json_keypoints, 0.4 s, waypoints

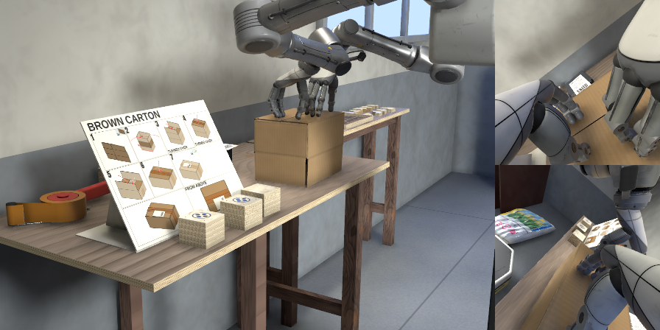R 562 -164 202, 0 3 -100, -13 99 3, 104, tips 9 -8 133, 25 113 135, 7 113 135, -12 113 131. L 598 -31 204, 2 0 -100, -99 -13 -2, 40, tips 14 -22 133, 25 -78 136, 7 -80 135, -11 -79 131. Base. Camera -459 1428 485, 62 -75 -24, -77 -64 0
{"right": {"points": [561.9, -166.8, 322.2, 570.5, -224.9, 200.7, 554.3, -102.3, 203.8], "thumb": [9.2, -7.7, 132.7], "index": [25.1, 112.6, 134.6], "middle": [6.7, 113.0, 135.3], "ring": [-11.8, 113.1, 131.5]}, "left": {"points": [595.2, -31.0, 324.2, 568.0, -35.1, 203.6, 628.0, -27.1, 205.0], "thumb": [14.0, -22.2, 133.4], "index": [24.6, -78.1, 135.8], "middle": [6.9, -79.7, 135.3], "ring": [-11.1, -78.7, 131.5]}, "base": [0.0, 0.0, 0.000]}

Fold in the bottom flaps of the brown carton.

{"right": {"points": [562.2, -166.4, 316.3, 569.4, -219.1, 195.5, 554.7, -110.4, 197.1], "thumb": [9.0, -5.6, 133.0], "index": [25.1, 111.9, 135.1], "middle": [7.4, 105.7, 136.7], "ring": [-11.8, 113.3, 131.4]}, "left": {"points": [595.5, -31.7, 318.3, 574.0, -34.8, 197.8, 622.5, -28.2, 198.9], "thumb": [14.0, -30.7, 132.4], "index": [24.6, -74.0, 134.8], "middle": [6.9, -77.2, 134.8], "ring": [-11.1, -78.7, 131.7]}}
